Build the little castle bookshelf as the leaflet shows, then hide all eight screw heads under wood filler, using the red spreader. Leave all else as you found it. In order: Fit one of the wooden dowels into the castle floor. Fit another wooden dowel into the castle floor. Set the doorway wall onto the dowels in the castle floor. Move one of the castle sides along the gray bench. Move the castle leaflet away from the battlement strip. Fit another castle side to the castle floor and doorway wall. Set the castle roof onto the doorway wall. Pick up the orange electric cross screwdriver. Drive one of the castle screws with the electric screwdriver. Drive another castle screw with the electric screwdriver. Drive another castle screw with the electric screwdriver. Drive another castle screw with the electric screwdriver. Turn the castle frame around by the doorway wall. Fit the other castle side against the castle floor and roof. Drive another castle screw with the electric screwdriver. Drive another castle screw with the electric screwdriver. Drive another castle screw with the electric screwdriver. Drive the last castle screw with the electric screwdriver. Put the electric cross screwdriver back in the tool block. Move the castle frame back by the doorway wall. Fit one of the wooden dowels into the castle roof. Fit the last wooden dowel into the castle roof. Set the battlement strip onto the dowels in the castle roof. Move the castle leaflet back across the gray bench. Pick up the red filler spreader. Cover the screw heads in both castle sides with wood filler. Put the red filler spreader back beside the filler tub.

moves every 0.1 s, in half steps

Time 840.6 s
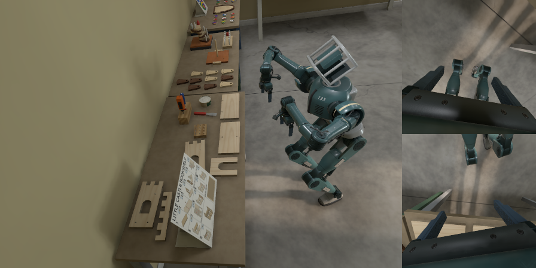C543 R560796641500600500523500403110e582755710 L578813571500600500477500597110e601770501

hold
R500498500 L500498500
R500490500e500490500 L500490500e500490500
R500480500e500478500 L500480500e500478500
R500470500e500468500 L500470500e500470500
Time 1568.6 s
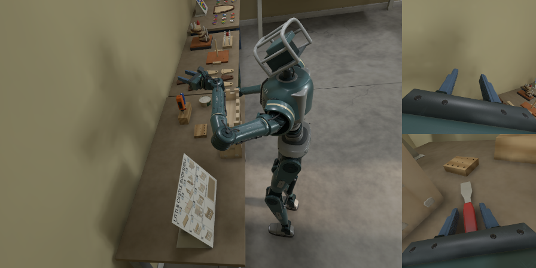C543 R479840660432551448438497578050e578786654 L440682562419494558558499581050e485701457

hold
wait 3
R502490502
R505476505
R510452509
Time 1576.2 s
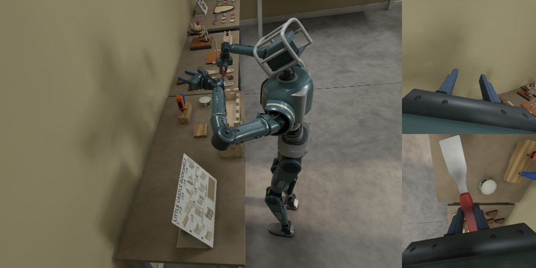C543 R491769694480597517405485474024e573741681 L440682562419494558558499581050e485701457

R501494506502494500500
R500498502500498500500
hold
hold
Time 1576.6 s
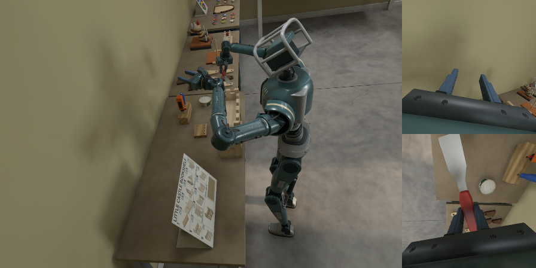C543 R491768695479596517405485471024e573740681 L440682562419494558558499581050e485701457

B500500501
B504496510
B512488526
B520480543
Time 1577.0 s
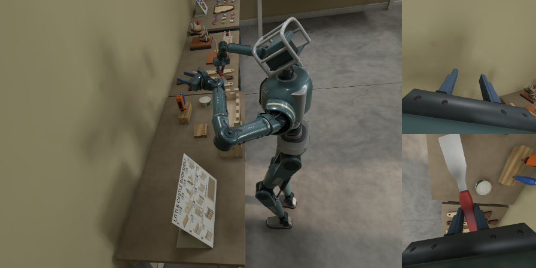C543 R483768694478596516407484467024e568740684 L438682558416493554554499584050e487701456

B526474555
B529472560
B528473558
B523477549
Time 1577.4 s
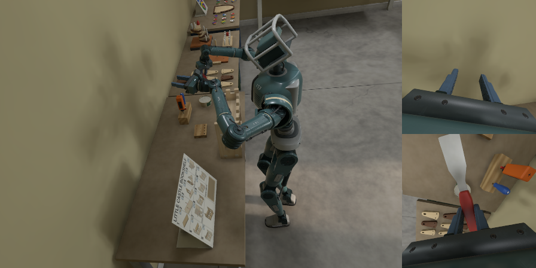C543 R451769691476596512414485451024e538740694 L431682550408494539539499592050e497701457

B516484534
B507493517
hold
hold
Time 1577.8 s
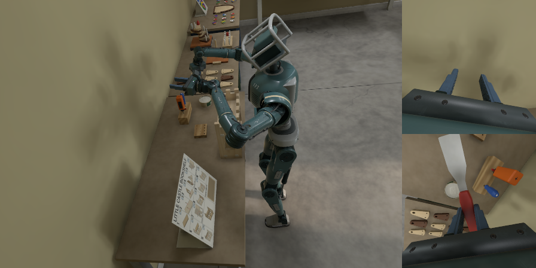C543 R443768688476596511416485447024e526740697 L429682547406494535535499594050e501701457

hold
hold
R498502500
hold
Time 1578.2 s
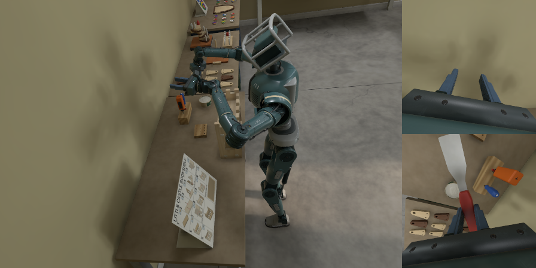C543 R444769688476596511416485447024e526740697 L429682547406494535535499594050e501701457

hold
hold
R497516496500494498500
R497536492499488496500
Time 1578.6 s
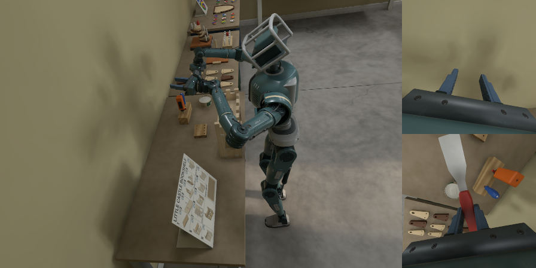C543 R443771688476597510418485445024e526741697 L429682547406494535535499594050e501701457

R495566485499478492500
R492586479500470490500
R490602477500466488500
R490604477500466488500
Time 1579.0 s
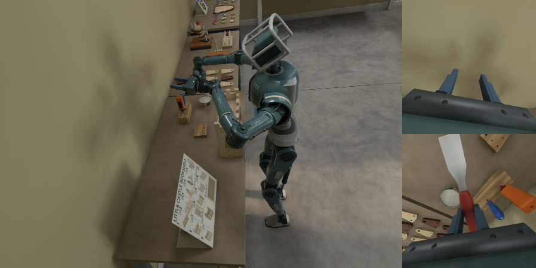C543 R442790683483598505431491428024e524746694 L429682547406494535535499594050e501701457

R492606477500464488500
R492604477500464488500
R492606477498464488500
R490604477498466488500
